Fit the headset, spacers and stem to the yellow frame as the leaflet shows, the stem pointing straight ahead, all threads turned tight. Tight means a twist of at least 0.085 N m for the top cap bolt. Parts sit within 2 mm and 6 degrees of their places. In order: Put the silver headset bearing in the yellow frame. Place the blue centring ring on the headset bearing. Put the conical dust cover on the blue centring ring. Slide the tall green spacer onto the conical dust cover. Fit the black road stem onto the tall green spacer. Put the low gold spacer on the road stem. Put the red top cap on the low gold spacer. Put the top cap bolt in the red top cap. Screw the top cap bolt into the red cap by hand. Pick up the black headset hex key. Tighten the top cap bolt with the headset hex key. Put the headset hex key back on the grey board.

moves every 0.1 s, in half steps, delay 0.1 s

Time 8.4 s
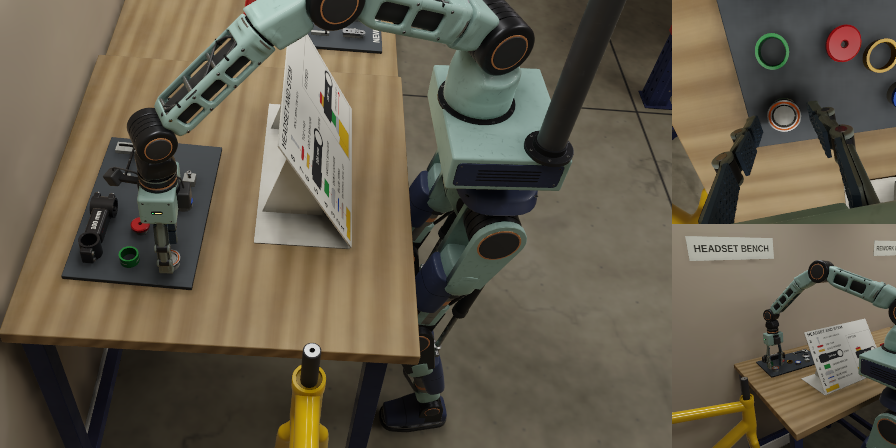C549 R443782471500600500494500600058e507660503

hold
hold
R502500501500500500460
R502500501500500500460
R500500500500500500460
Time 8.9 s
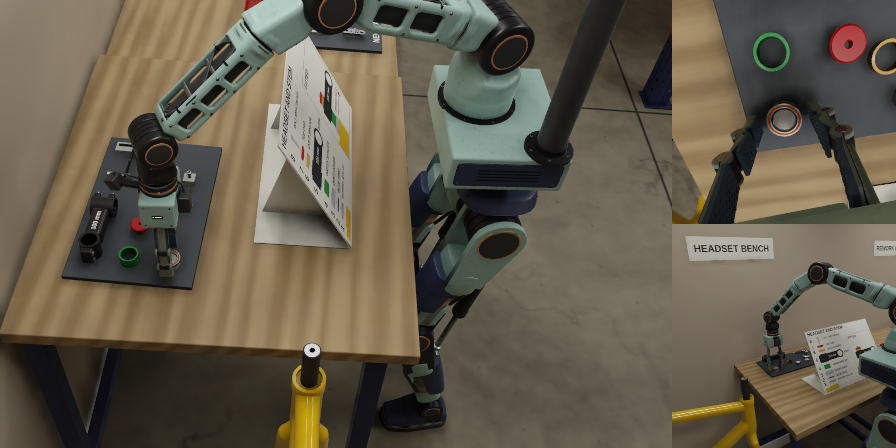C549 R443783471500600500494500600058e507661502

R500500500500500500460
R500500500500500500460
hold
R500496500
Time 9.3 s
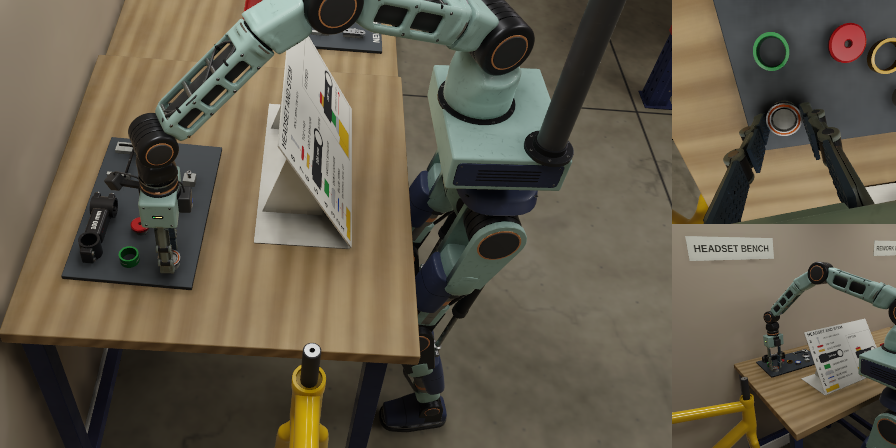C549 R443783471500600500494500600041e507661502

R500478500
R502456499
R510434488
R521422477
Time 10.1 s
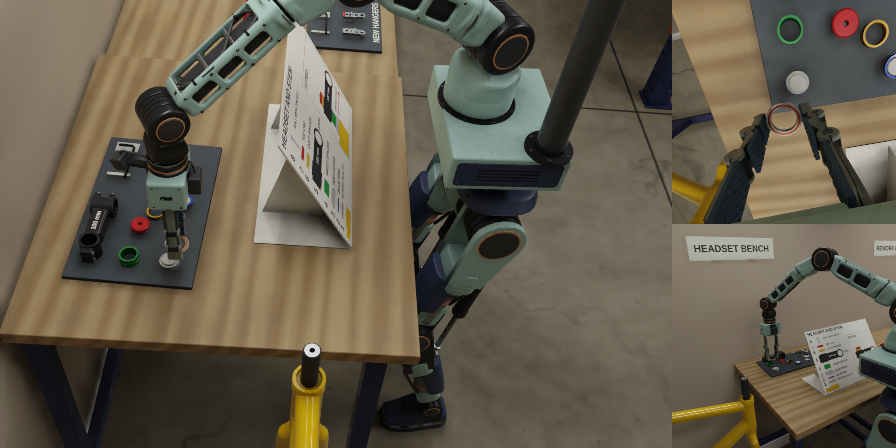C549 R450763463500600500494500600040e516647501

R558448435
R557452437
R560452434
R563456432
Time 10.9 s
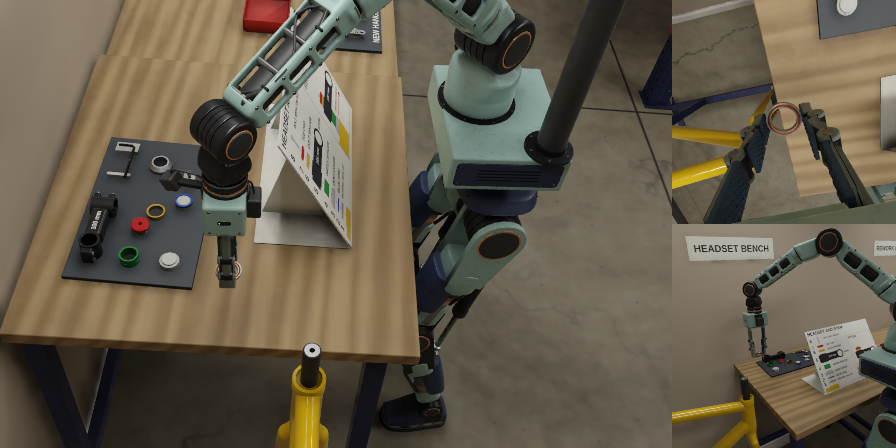C549 R477743433500600500494500600040e533635490

R564482427
R567486425
R564492429
R558494435
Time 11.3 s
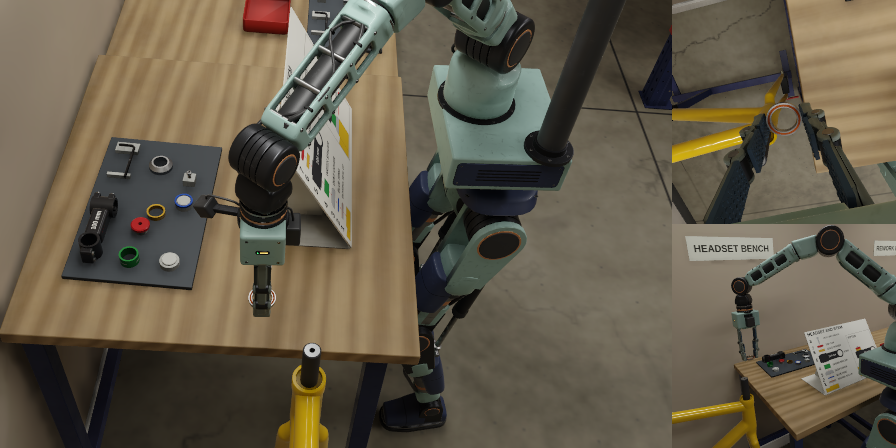C549 R490738419500600500494500600040e540636483

R546498446
R531500465
R515500483
hold
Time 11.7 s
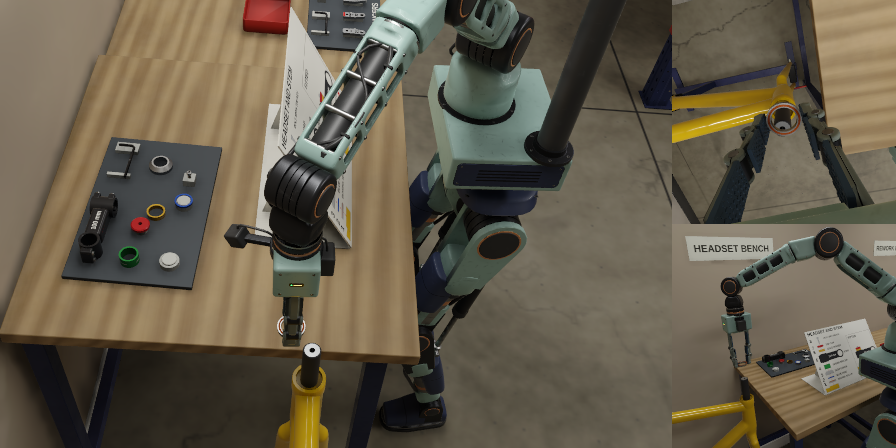C549 R502738406500600500494500600040e544638477

hold
hold
R516512496
R531526494
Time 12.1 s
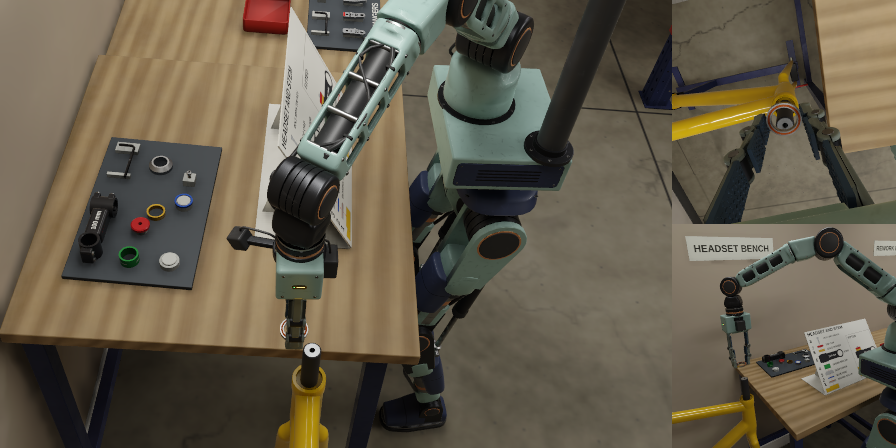C549 R502738405500600500494500600040e544638477

R535534493
R528536495
R517534499
R506528500
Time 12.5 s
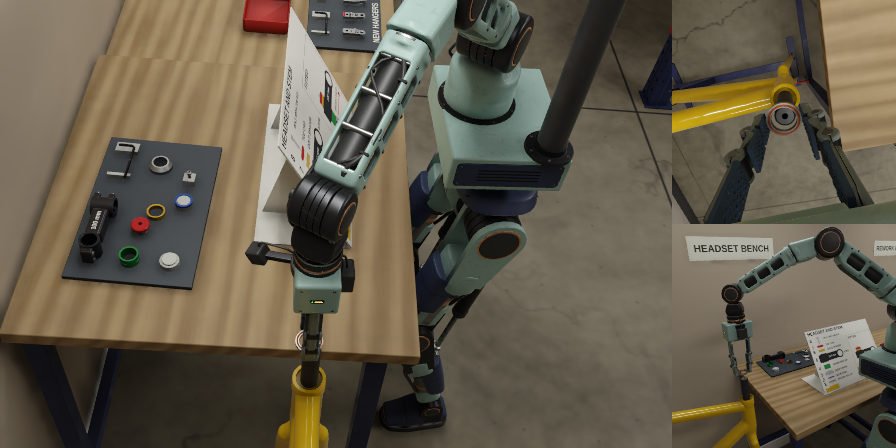C549 R509744404500600500494500600040e547639475

R500522500
R500518500
hold
hold
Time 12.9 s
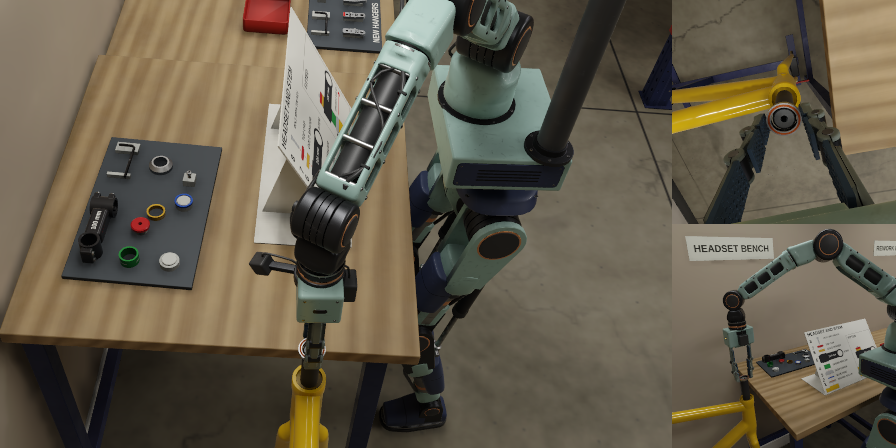C549 R510749404500600500494500600040e546640474

R500510500500500500510
R500510500500500500507
hold
R500496500500500500500
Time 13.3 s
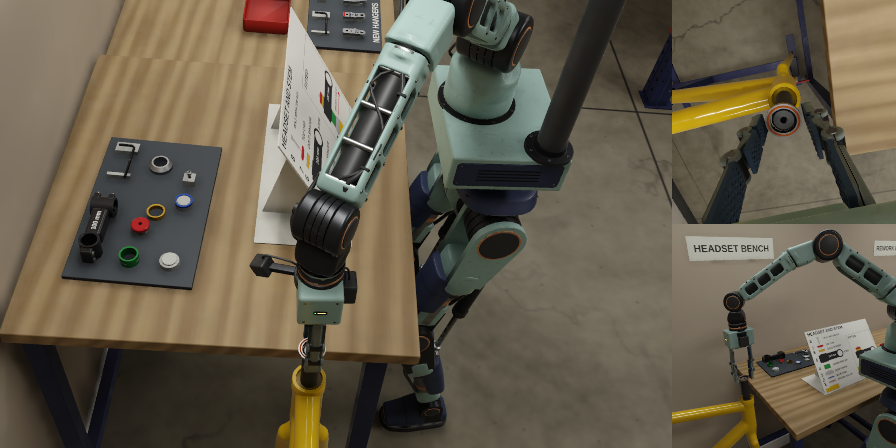C549 R510750404500600500494500600048e546640474

R500488500
R501478498
R500476500
hold
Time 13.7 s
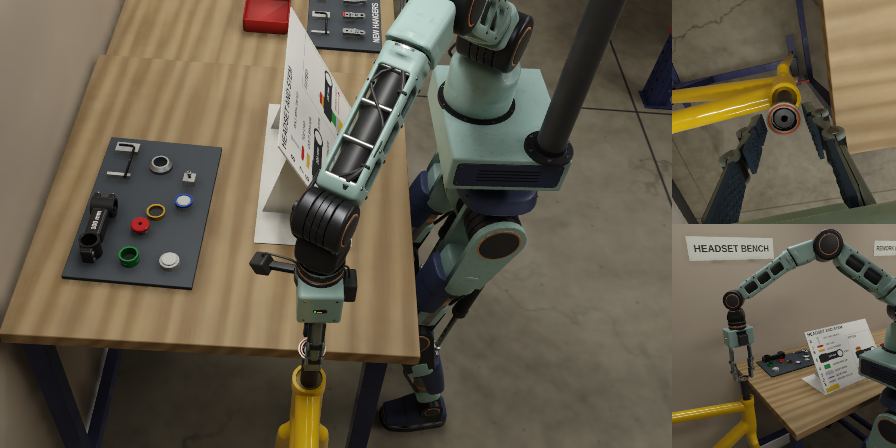C549 R510748404500600500494500600047e546640475

R500498500
R500502500500500500485
hold
hold
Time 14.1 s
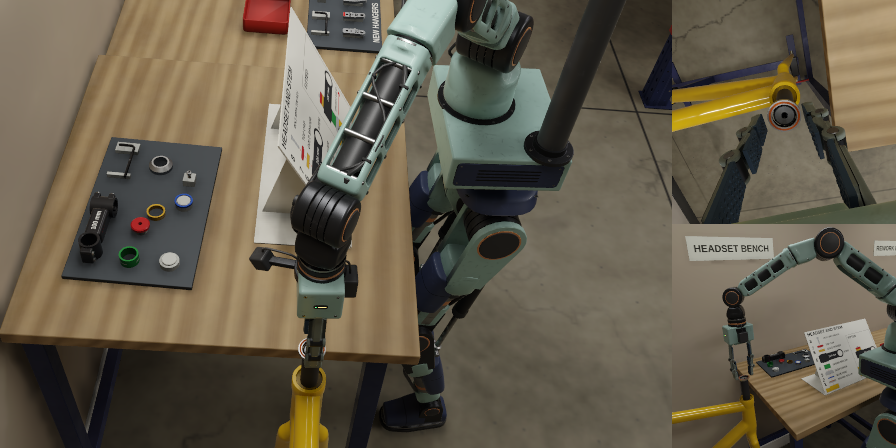C549 R510746404500600500494500600047e547639475

hold
hold
R500510500
R500520500
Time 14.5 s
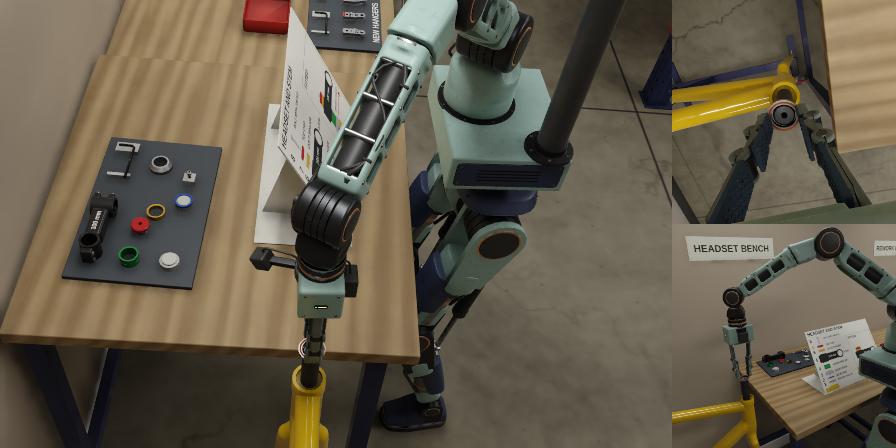C549 R510746404500600500494500600033e547639475

R500532500
R500550500
R500564500502500499500
R500566500
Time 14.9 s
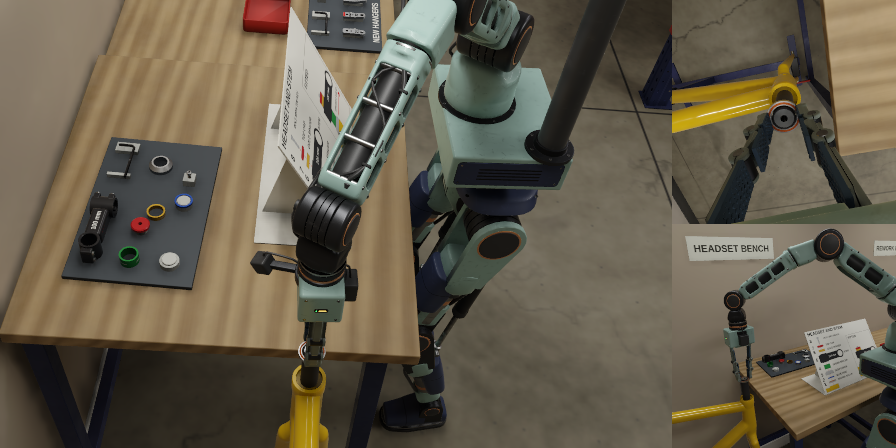C549 R510749404499600499494501600033e546640474

R500566500
R500566500500500500497
R500566500500500500496
R500566500501500498509
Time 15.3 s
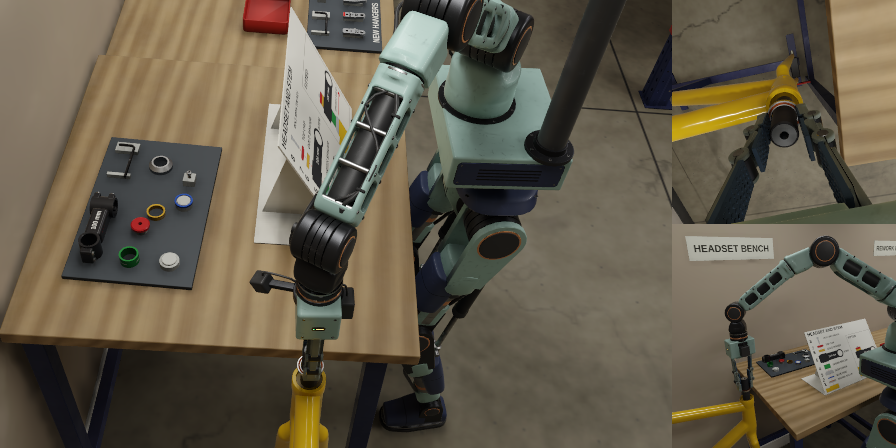C549 R510760404500600500494500600032e544645471

R500558500
R500550500502500501500
R501544502
R502540501
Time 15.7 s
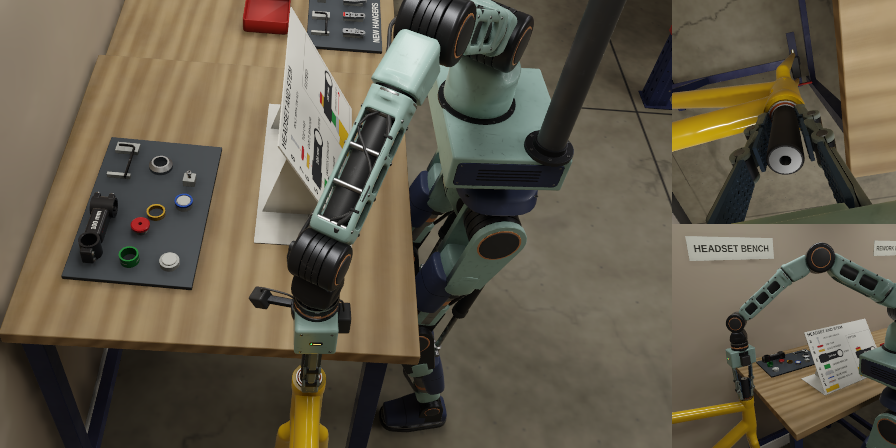C549 R510769404500600500494500600032e543650469

R500542500
hold
hold
R501518502
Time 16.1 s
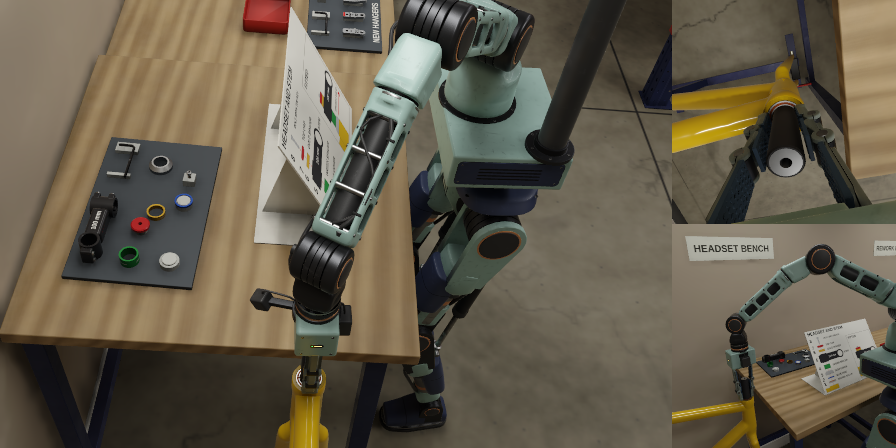C549 R510769404500600501494499600032e543651468

R501492502
R501452502
R500412500
R500400500
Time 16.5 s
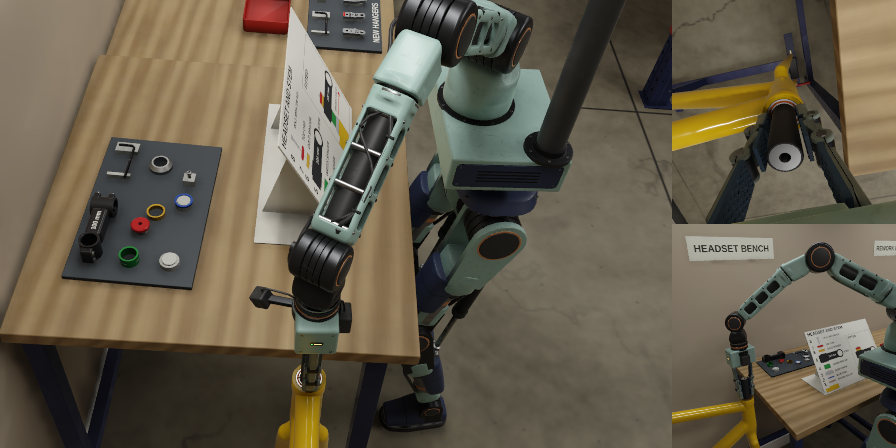C549 R510765404500600501494499600032e544647470

R496406505500500500520
R484422527
R468440549
R453472572501502498500
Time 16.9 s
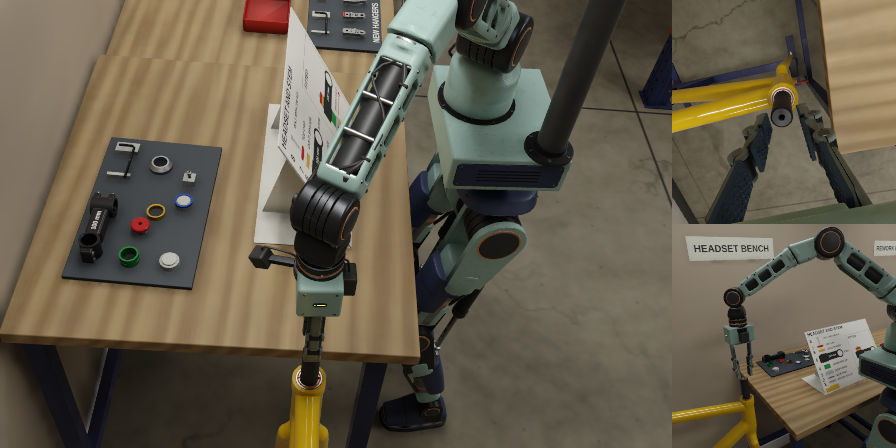C549 R509744406500600500494500600039e547637477

R448498583
R444512590500502500500
R443516592
R444520588502502501500
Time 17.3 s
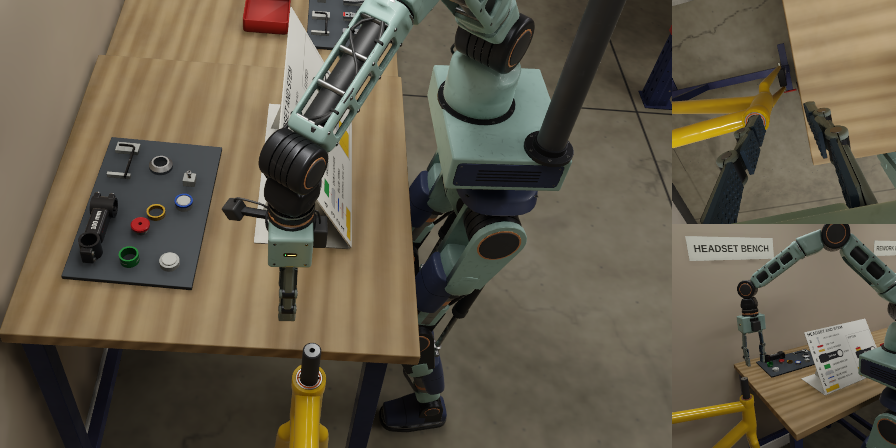C549 R497742424500600499495501600052e543630487

R445524586502504501500
R447528587
R447530587500502500500
R447532585
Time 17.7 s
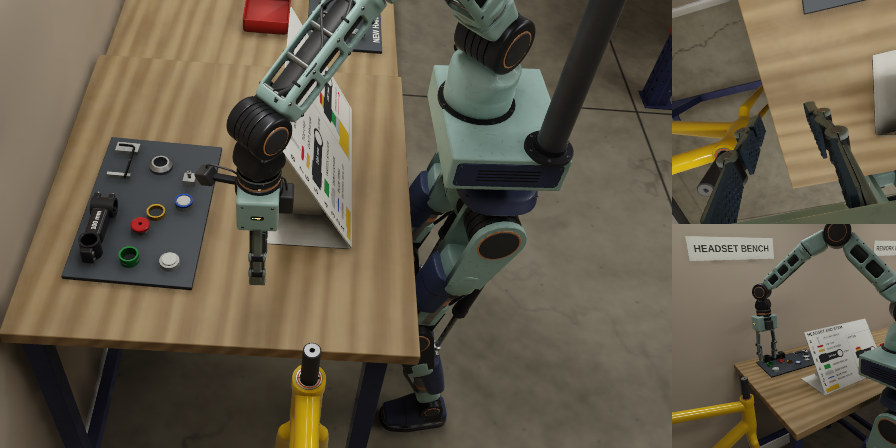C549 R485747443500600500497500600052e538629495

R447534585502502501500
R445536586502502501500
R447536585500502500500
R448536583500502500500
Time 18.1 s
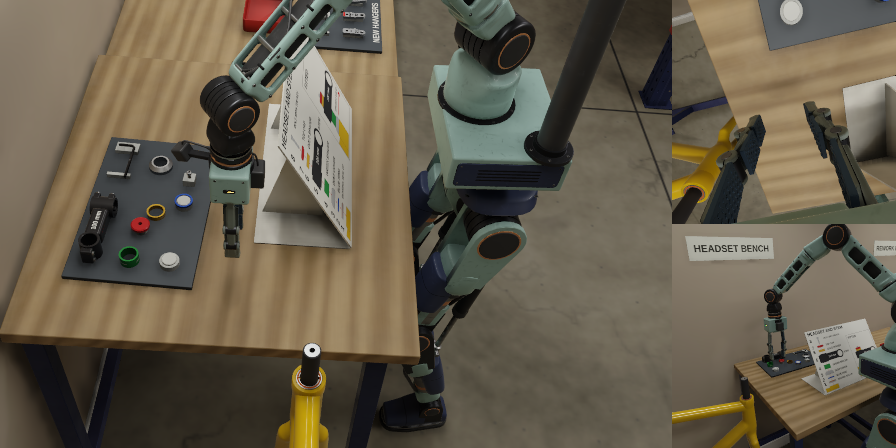C549 R473754462500600500498500600052e531630502

R447538587500504500500
R446536582
R447536585
R448536583501502502500
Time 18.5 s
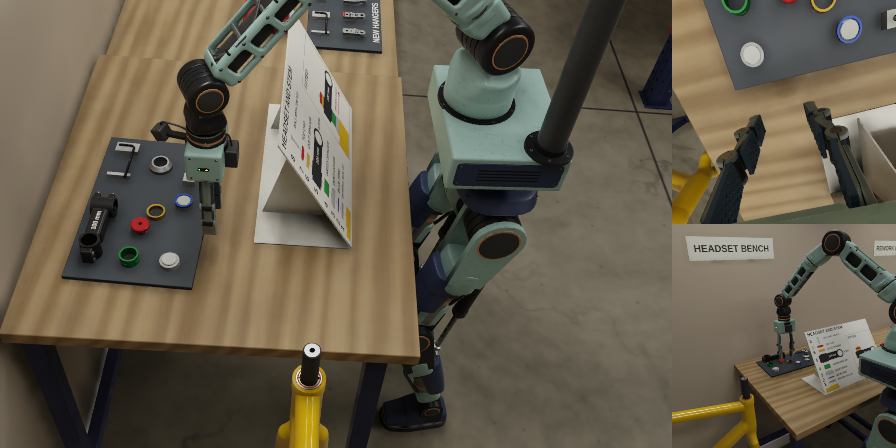C549 R461762481501600500500500600052e522635509

R445536584
R448534581500502500500
R454530574500502500500
R465524557
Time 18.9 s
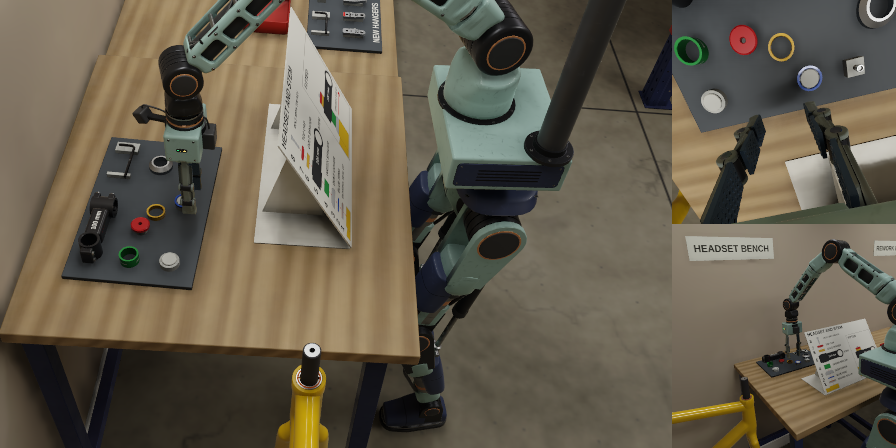C549 R450770499501600500502500600052e513642517

R475516537
R487508517
R496502507
hold
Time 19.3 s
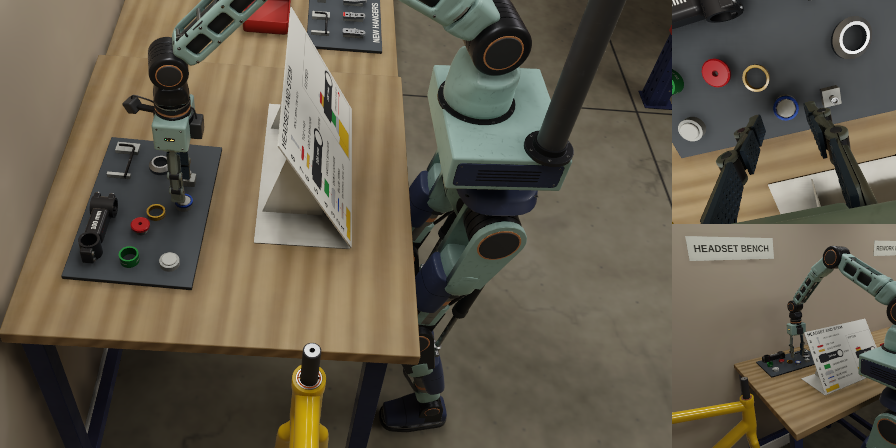C549 R444774508500600500502500600052e509646522

R500500500500502500500
hold
R501504498
R502520499
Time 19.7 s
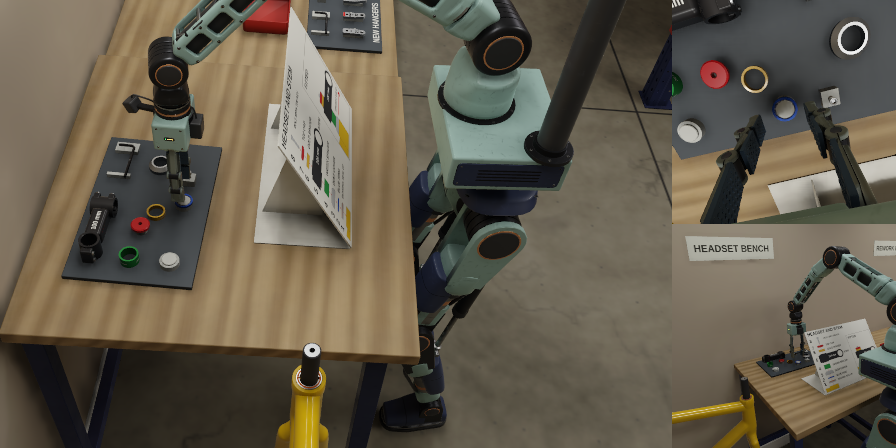C549 R444774508500600500503500600052e509646522

R504538499
R502544501
R502538501
R500520500
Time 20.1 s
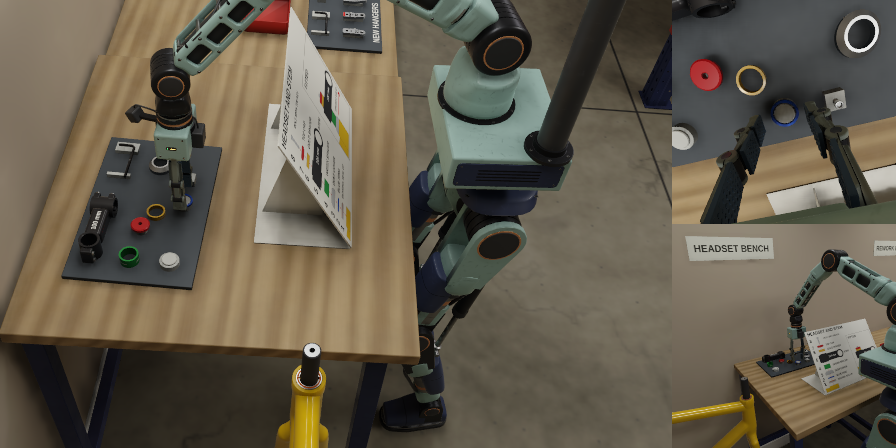C549 R444781508501600500503500600052e507650521

R500506500
R500500500
hold
hold
hold
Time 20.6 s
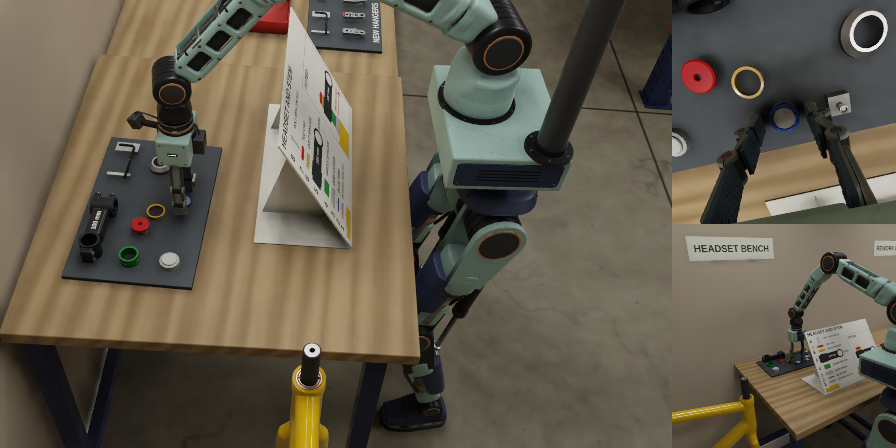C549 R445783508500600500503500600052e506651521

R500500500500500500460
R500500500500500500460
R500500500500500500460
R500500500500500500460
R500500500500500500490
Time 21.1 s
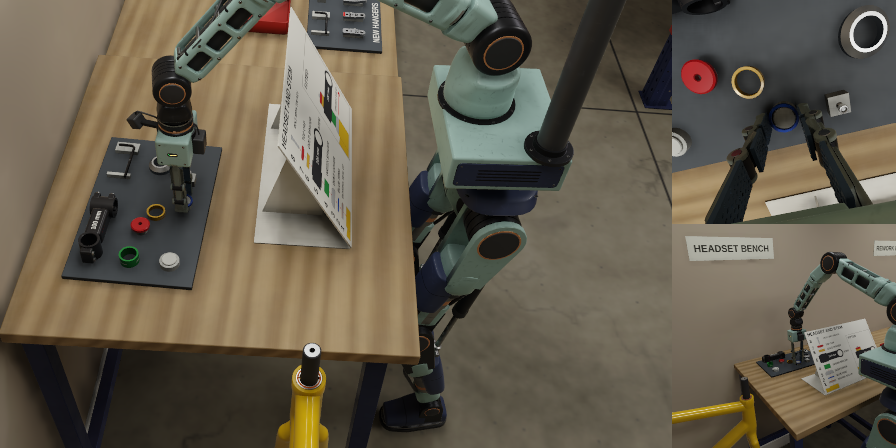C549 R445783508500600500503500600035e506651521

R500500500500500500490
R500486500500500500490
R500464500
R507442490
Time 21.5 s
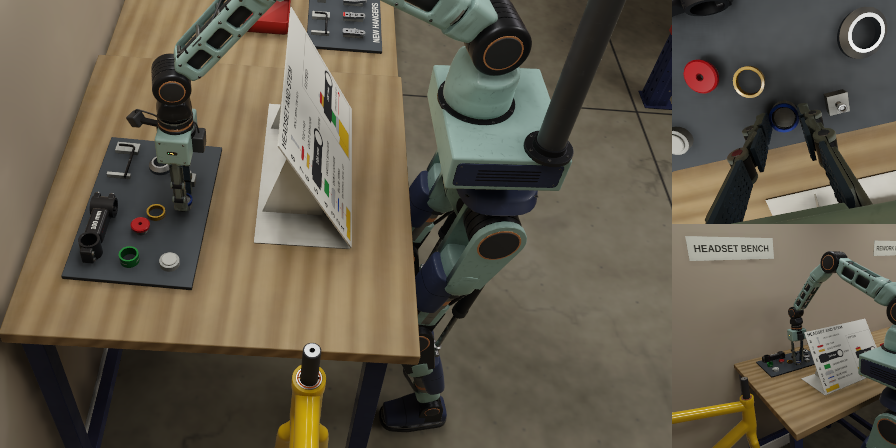C549 R444782508500600500503500600035e506651521

R518428472
R531430450
R545444429
R550460417
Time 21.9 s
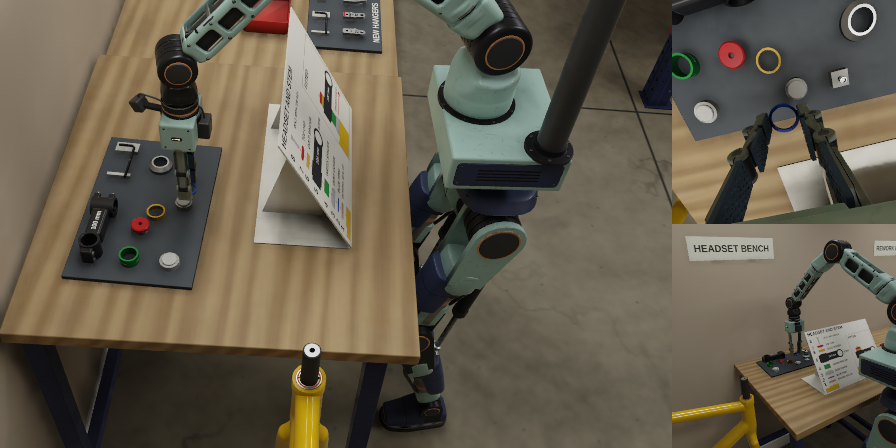C549 R449767501500600500503500600035e513641519

R553468413
R553470415
R553468415
R553466413
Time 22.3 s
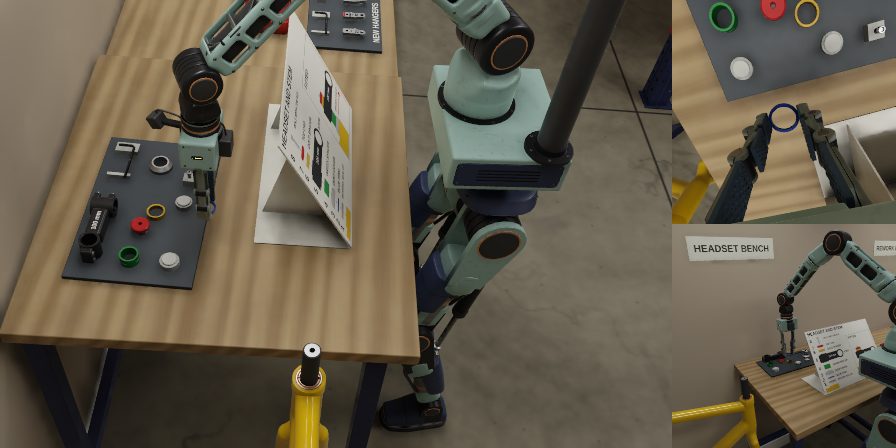C549 R461759482500600500503500600035e522634510

R553468415
R553468415
R553470413
R553470413
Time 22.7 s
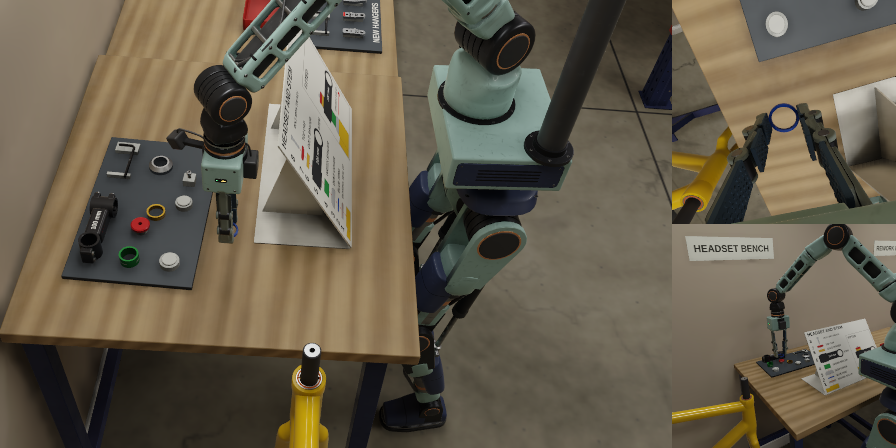C549 R473752463500600500503500600035e531630503

R554472411
R554476411
R553480413
R556484412
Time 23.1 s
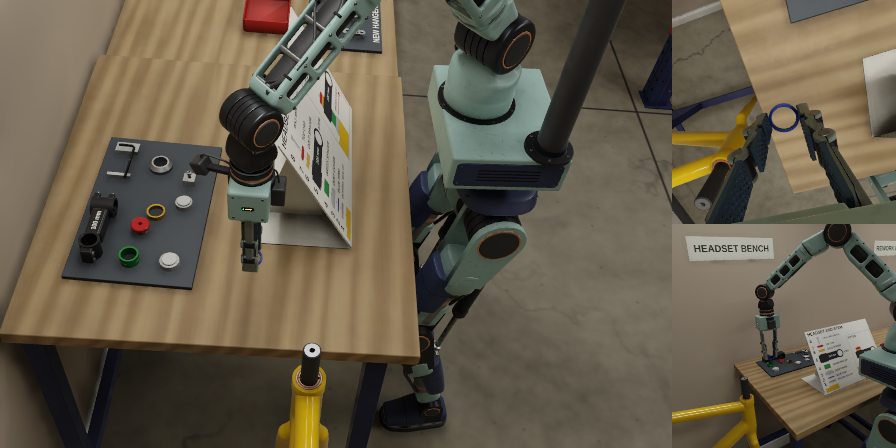C549 R485746443500600500503500600035e538628496

R556490410
R554496411
R555500409
R556504412
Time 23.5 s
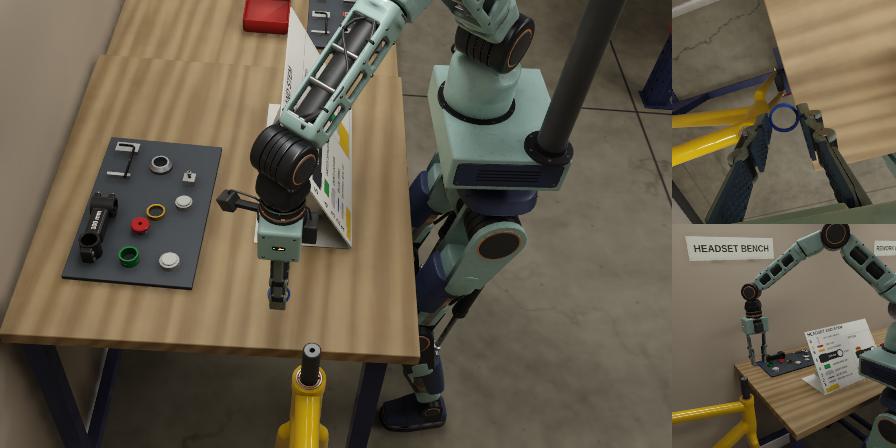C549 R497744424500600500503500600035e543631487

R553508413
R545510428
R534510445
R519506468
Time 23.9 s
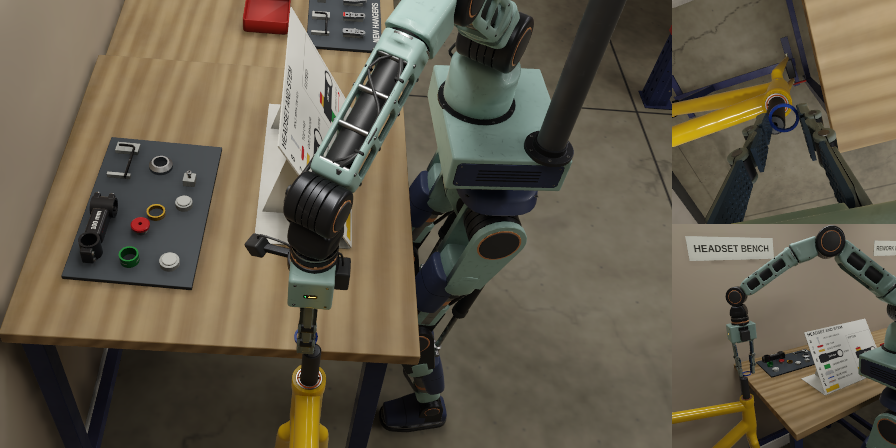C549 R507746408500600500503500600035e547637477

R506502487
hold
hold
hold
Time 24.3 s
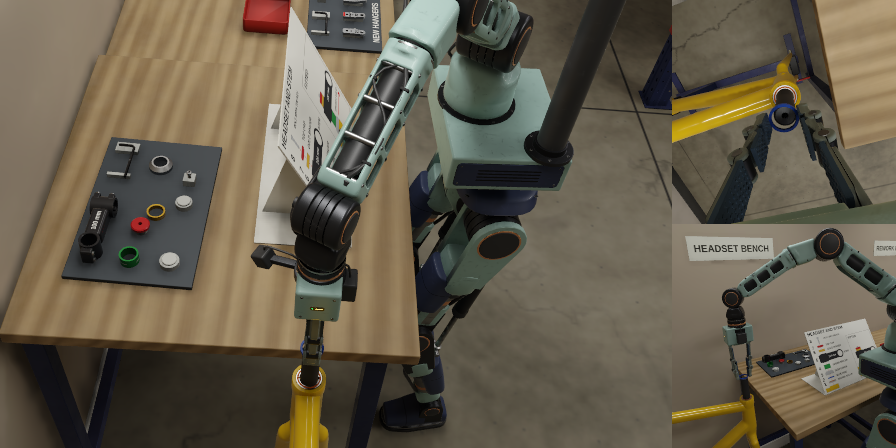C549 R510747404500600500503500600035e547639474

R501508502
R501518502
R499530502
R500538500
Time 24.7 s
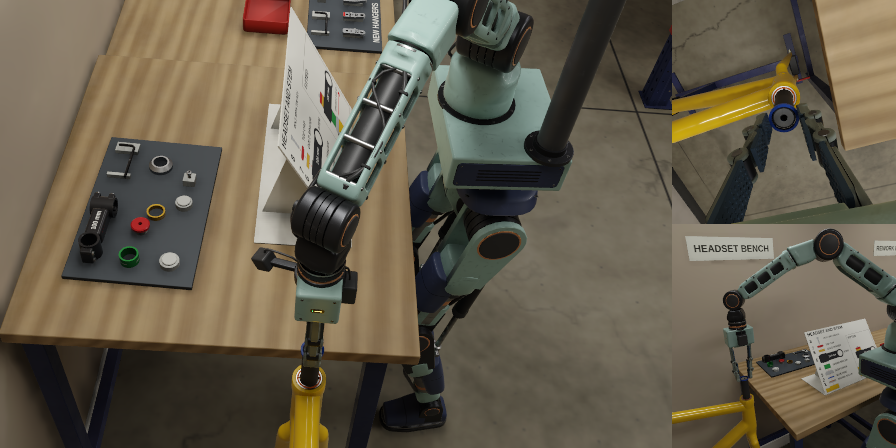C549 R510749404500600500503500600035e547640474

R500550500
R500560500
R501562498
R500558500
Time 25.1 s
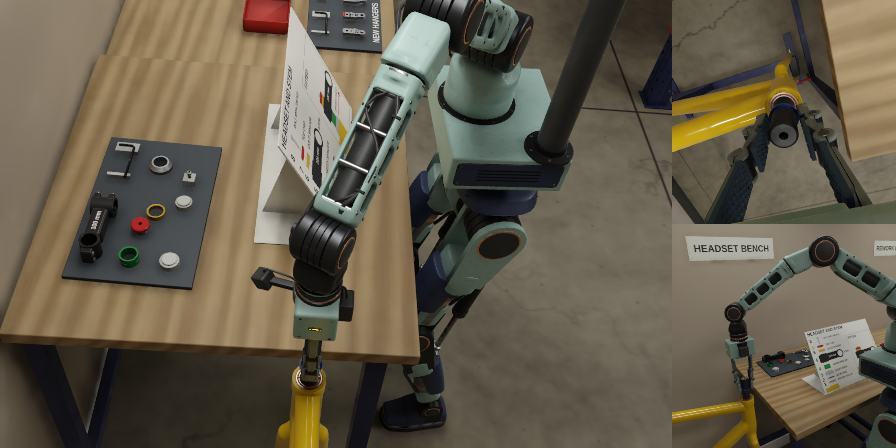C549 R510761404500600500503500600035e545644471

R500544500
R500530500
R500514500
hold
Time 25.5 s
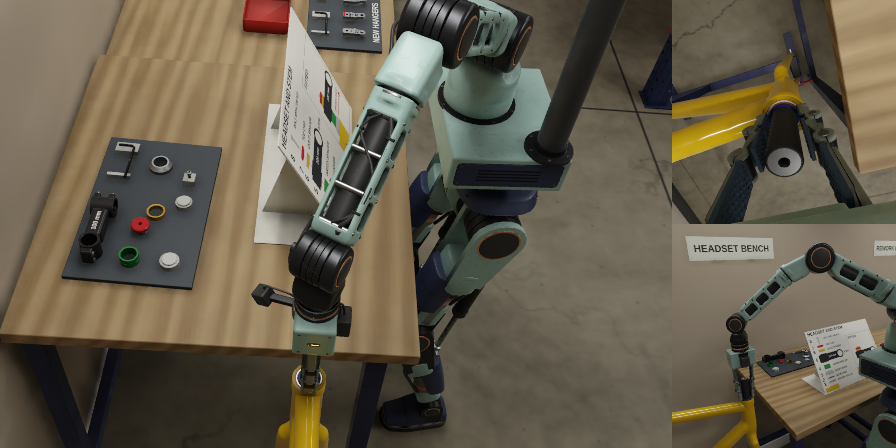C549 R510769404500600500503500600035e544649468

hold
R500506500500500500512
hold
hold
hold
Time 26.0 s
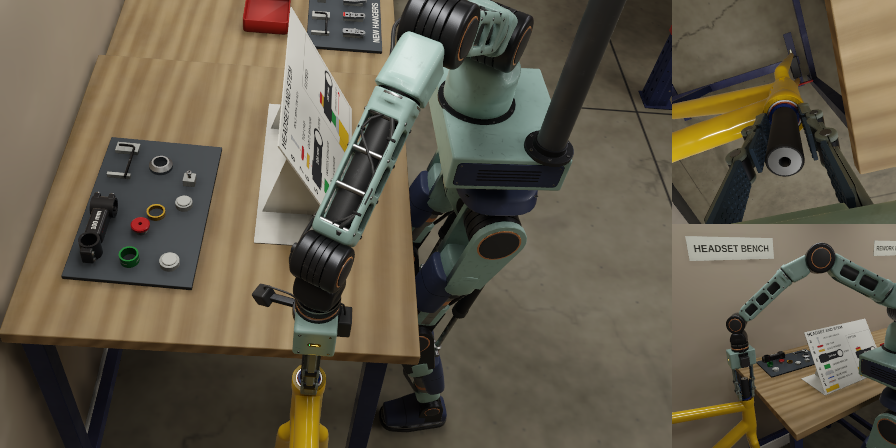C549 R510769404500600500503500600042e544649468

hold
hold
R499482502
R499454502
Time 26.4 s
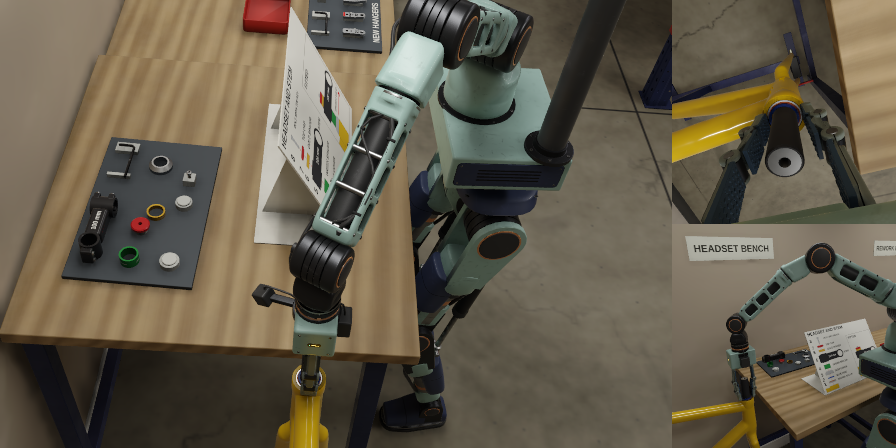C549 R510769404500600500503500600046e544649468

R500424500
R499408502
R496404505
R491412516501500498518
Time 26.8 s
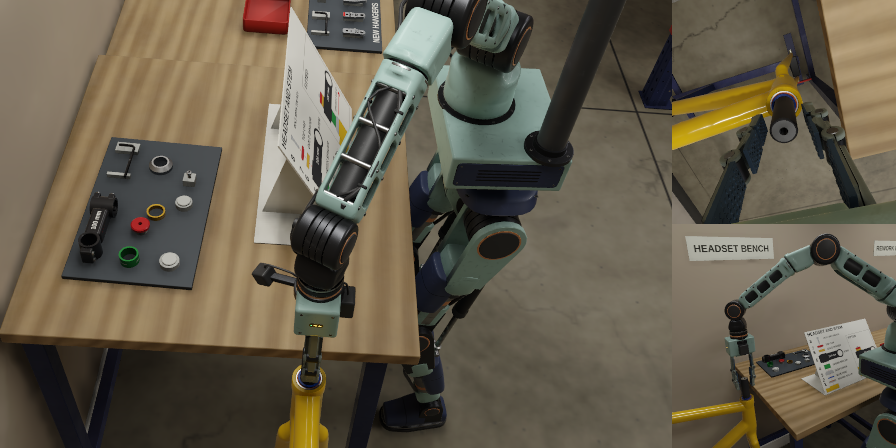C549 R510757404500600500503500600047e546642473

R473440544
R454474574502500501500
R444496590
R444506590
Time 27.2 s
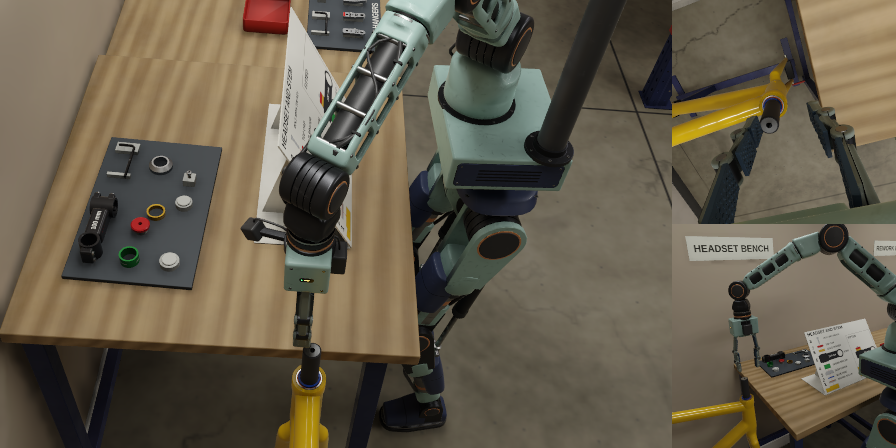C549 R504741413500600500503500600065e547633481

R444512590
R445516593
R445518593
R444522590
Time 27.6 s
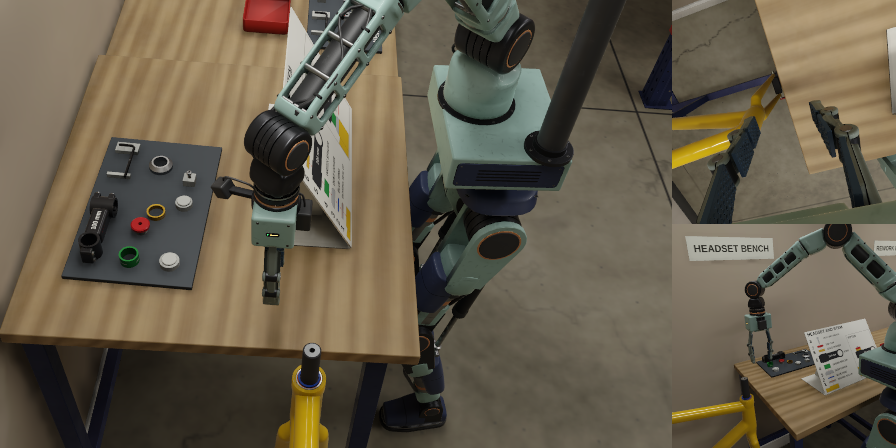C549 R492743433500600500503500600065e542629491

R445524586
R446526589
R446526589
R447526587
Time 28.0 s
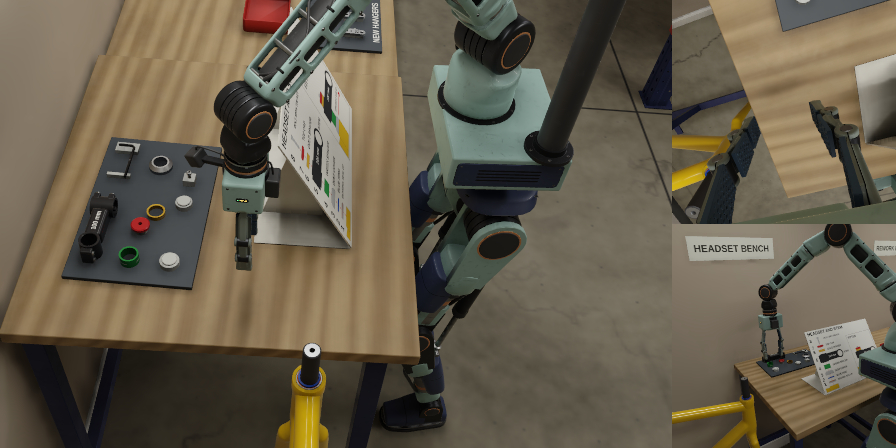C549 R480748453500600500503500600065e536628499

R447528587
R446530589
R446528589
R445526586
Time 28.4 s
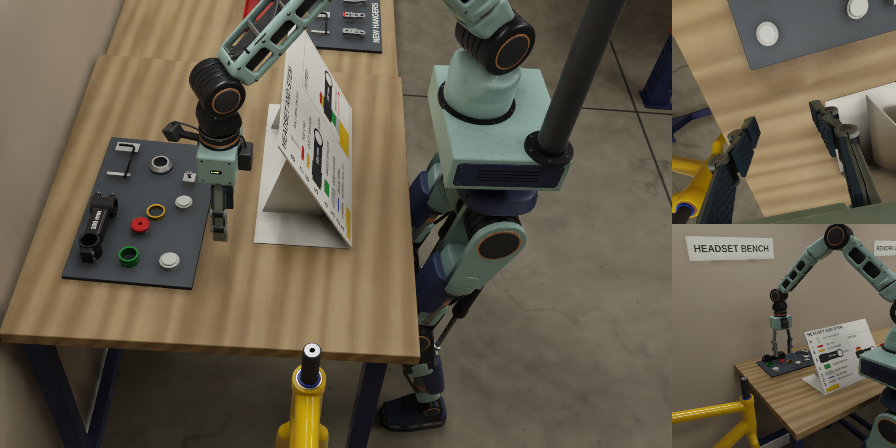C549 R468754473500600500503500600065e528630506

R446528589
R447528587
R446528589
R444528590
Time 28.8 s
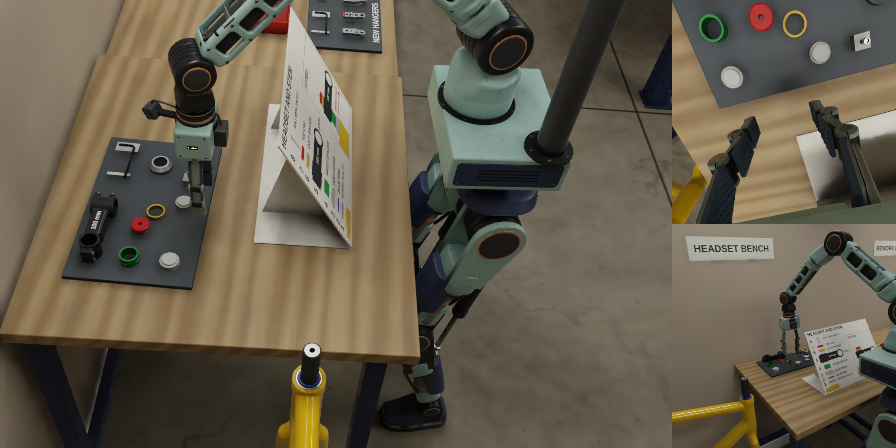C549 R457760489501600500503500600065e520635514

R446528589
R446528589
R447528587
R446528589
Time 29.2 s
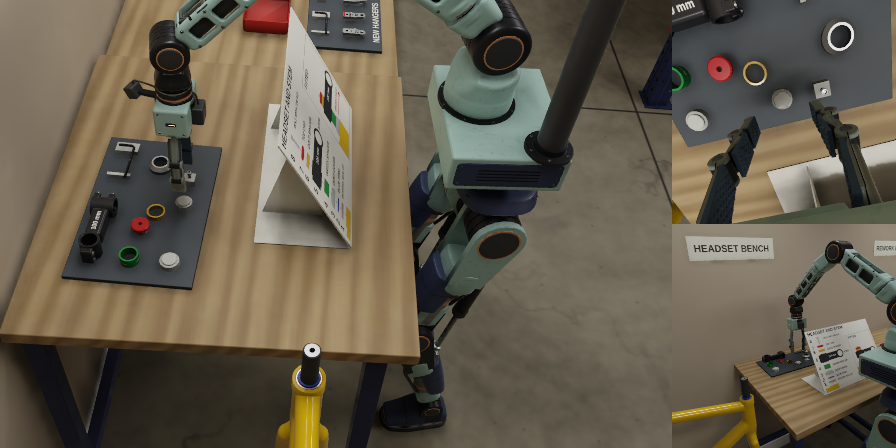C549 R445766509501600500503500600065e512642523

R450526583
R453524578
R463518556
R477512539
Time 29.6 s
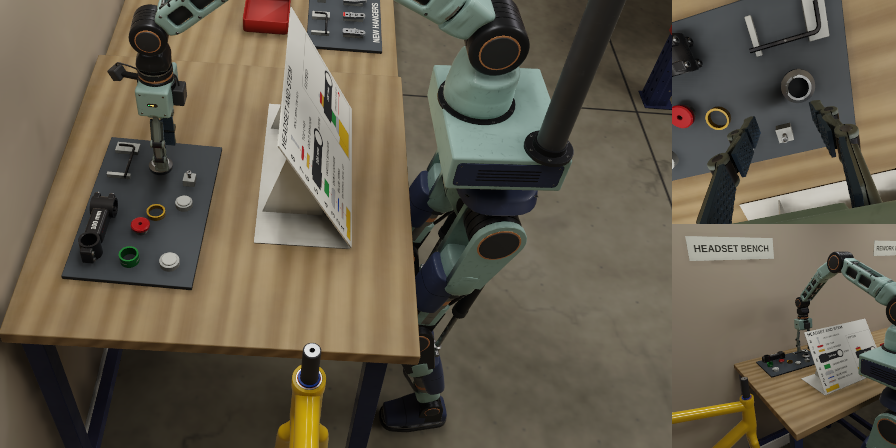C549 R432773530501600500503500600065e504652533

R489506518
hold
hold
hold
